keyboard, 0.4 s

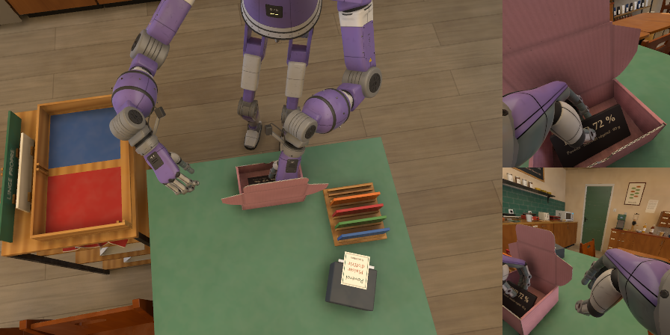R -188 991 329, 54 84 -6, 30 -26 -92, 30, tips 15 24 125, 21 69 125, 4 69 125, -12 70 122. L 38 1110 353, -34 94 4, -7 -7 100, 14, tips 15 -31 124, 21 -62 125, 4 -58 125, -13 -56 121. Base. Camera 2005, -2 94 34, 100 2 0

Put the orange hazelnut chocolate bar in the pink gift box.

R> x1 L> d1 f3 s10 k9 q3 l1 z14 thumb 0 -1 0 index 0 -3 0 middle 0 -1 0 ring 0 -5 1
